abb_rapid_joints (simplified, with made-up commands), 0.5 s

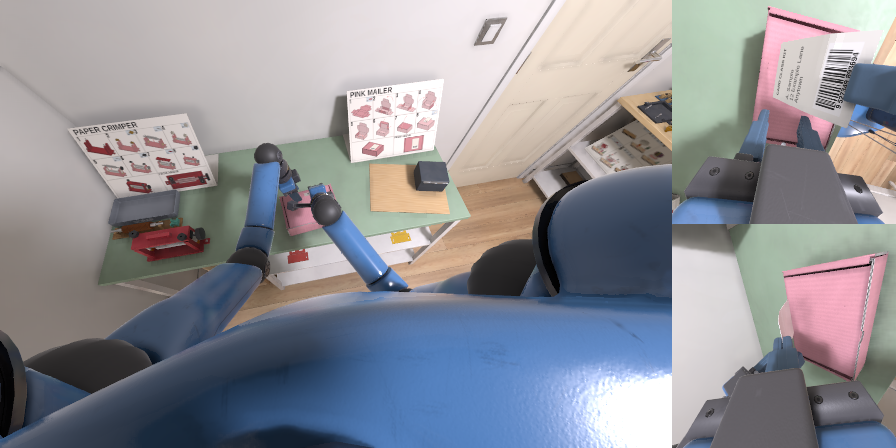R joints -28 -1 111 -18 -66 114, 543 -41 984, 73 6 -68, -68 -6 -73, 0. L joints -16 28 74 11 -97 -67, 589 27 938, 3 -21 -98, -100 -10 -1, 40. Torso joints 764. Base. Camera 91 -13 1668, 42 -10 -90, -22 -97 0
T_ROB_R: MoveAbsJ [-28.1,-1.5,111.0,-18.4,-65.8,113.8], v10, fine, tool0;
T_ROB_R: g_MoveTo 0.3;
T_ROB_L: MoveAbsJ [-15.8,28.4,73.8,11.3,-97.2,-66.9], v10, fine, tool0;
T_ROB_L: g_MoveTo 40.2;
Set_torso [763.9];
Set_base [0.0,0.0,0.0];

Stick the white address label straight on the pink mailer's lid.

T_ROB_R: MoveAbsJ [-27.9,-1.7,110.0,-17.9,-64.5,113.6], v20, fine, tool0;
T_ROB_R: g_MoveTo 0.0;
Set_base [0.2,-0.1,0.0];
